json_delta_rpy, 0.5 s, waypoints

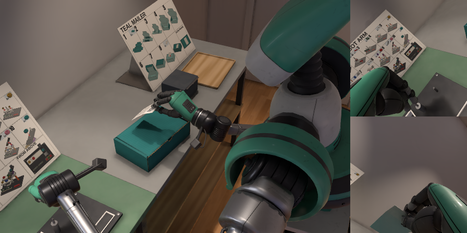R 495 -82 923, 90 -5 -43, 43 -1 90, 0, tips 14 40 125, 20 52 126, 4 52 126, -12 48 121, -27 49 109. L 539 332 897, 7 -6 -100, -92 38 -9, 0, tips 15 -67 113, 23 -43 122, 5 -37 118, -10 -44 56, -22 -42 51. Base. Camera 19 682 1635, 36 -68 -64, -89 -46 -1

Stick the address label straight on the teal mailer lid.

{"right": {"position": {"x": 0.4, "y": -0.2, "z": 0.0}, "thumb": {"thumb_x": -0.3, "thumb_y": 6.0, "thumb_z": -1.9}, "index": {"index_x": -0.3, "index_y": -4.7, "index_z": -1.7}, "middle": {"middle_x": 0.3, "middle_y": -3.0, "middle_z": -1.8}, "ring": {"ring_x": -0.6, "ring_y": 0.2, "ring_z": 0.2}}, "left": {"position": {"x": 41.2, "y": -79.0, "z": -9.7}, "rotation": {"roll": 0.9, "pitch": 2.9, "yaw": -5.8}, "thumb": {"thumb_x": 3.2, "thumb_y": -8.6, "thumb_z": -5.5}, "index": {"index_x": -4.1, "index_y": 10.9, "index_z": -5.9}, "middle": {"middle_x": -0.1, "middle_y": 2.7, "middle_z": -1.7}, "ring": {"ring_x": -0.1, "ring_y": 0.3, "ring_z": 0.0}, "little": {"little_x": -0.4, "little_y": -0.1, "little_z": 0.5}}}
